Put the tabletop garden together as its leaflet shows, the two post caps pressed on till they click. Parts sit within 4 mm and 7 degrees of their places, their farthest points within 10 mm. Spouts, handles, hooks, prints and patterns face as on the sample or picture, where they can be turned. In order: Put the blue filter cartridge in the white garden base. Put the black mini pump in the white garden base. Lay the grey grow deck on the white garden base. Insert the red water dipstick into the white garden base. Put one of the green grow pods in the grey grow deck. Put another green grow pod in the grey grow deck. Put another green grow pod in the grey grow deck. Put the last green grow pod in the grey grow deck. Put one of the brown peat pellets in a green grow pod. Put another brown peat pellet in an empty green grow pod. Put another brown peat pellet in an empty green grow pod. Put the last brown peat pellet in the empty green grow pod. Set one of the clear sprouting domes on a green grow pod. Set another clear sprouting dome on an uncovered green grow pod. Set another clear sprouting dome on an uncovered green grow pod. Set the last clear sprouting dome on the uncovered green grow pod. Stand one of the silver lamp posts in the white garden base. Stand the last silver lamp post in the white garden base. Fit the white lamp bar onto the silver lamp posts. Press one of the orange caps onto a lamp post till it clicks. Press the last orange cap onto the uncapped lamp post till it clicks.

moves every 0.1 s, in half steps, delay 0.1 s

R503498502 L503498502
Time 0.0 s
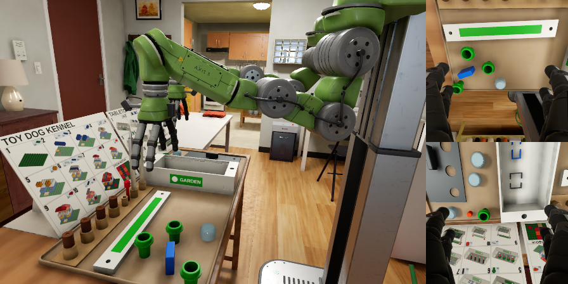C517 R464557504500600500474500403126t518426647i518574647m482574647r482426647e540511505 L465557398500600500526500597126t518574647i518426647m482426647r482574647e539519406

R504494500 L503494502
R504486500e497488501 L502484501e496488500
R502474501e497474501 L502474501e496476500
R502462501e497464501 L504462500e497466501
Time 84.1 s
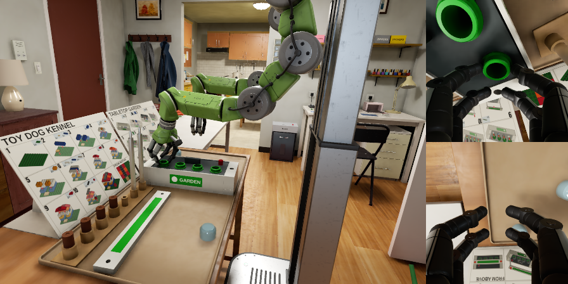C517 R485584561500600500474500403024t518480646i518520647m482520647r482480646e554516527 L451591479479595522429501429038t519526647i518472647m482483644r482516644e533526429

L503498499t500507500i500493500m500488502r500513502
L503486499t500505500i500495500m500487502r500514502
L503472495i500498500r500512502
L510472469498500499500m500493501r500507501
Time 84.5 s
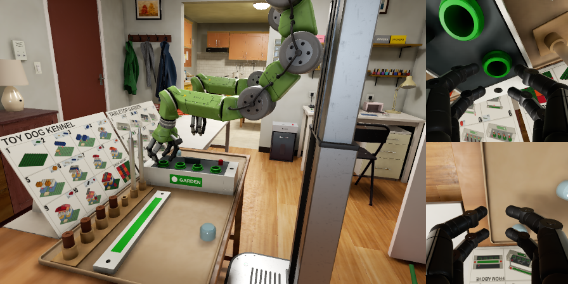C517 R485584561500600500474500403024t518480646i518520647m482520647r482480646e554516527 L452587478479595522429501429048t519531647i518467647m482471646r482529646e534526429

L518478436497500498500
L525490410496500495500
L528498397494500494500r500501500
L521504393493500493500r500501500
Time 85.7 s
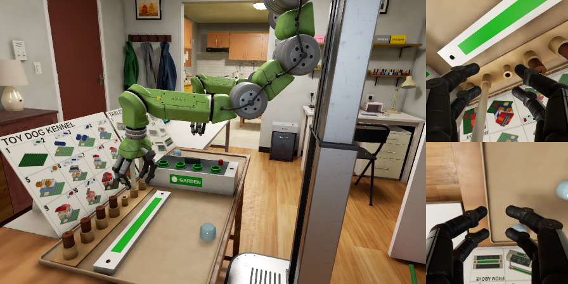C517 R484584561500600500474500403024t518480646i518520647m482520647r482480646e554516527 L434589421491599510429501430047t519532647i518468647m482469647r482531646e519523421

L433502464495500497500
L452500475496500500500
L472498485496500500500
L490498494
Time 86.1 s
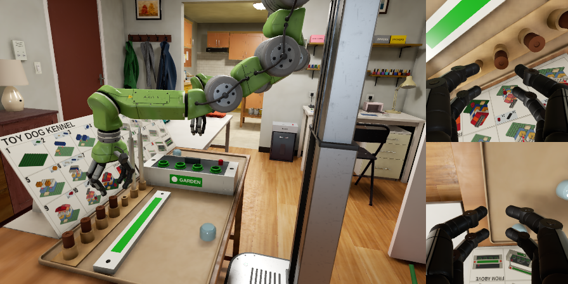C517 R485584561500600500474500403024t518480646i518520647m482520647r482480646e554516527 L425590416493600507429500430047t519532647i518468647m482469647r482531646e506518419

hold
hold
hold
hold
hold
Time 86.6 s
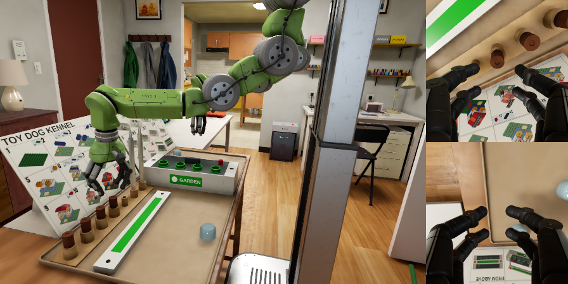C517 R485584561500600500474500403024t518480646i518520647m482520647r482480646e554516527 L425590416493600507429500430047t519532647i518468647m482469647r482531646e506518419

hold
L502500501
hold
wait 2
L502514501t500495500i500506499m500505500r500495500
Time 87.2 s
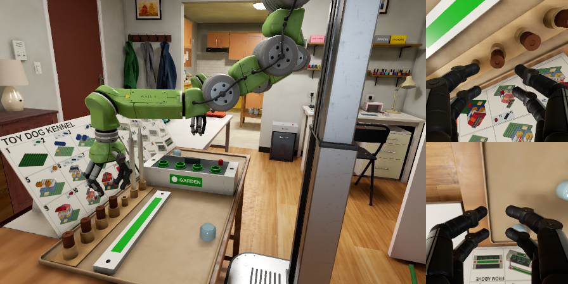C517 R485584561500600500474500403024t518480646i518520647m482520647r482480646e554516527 L425590416493600507429500430047t519532647i518468647m482469647r482531646e506518419

L503530499
L501532498t500495500m500505500
L501526498t500497499i500505499m500504499r500496499
L503514499t500492498i500512497m500512497r500488497
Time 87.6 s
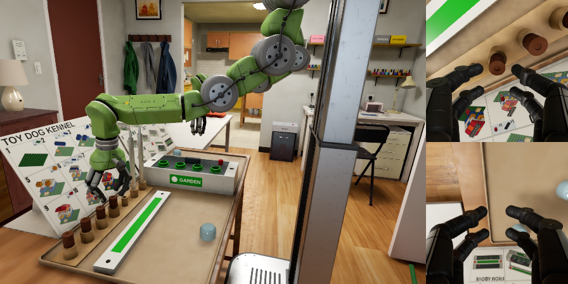C517 R485584561500600500474500403024t518480646i518520647m482520647r482480646e554516527 L425597416493600507429500430035t519525646i518475646m482475646r482526646e504519419

Lt500499500i500500501m500501500r500499500
Lt500501501m500498501
L502498501t500504501i500494502
Lt500498500i500502500m500501501r500499501
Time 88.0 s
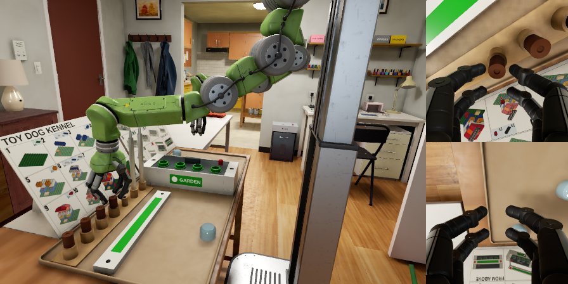C517 R485584561500600500474500403024t518480646i518520647m482520647r482480646e554516527 L425597416493600507429500430034t519525647i518475647m482476646r482524646e504519419

Lt500491500i500507499m500509500r500492500
Lt500496500i500503499m500502500r500498500
Lt500496499i500508498m500507498r500493498
Lt500498500i500501500m500502500r500498500
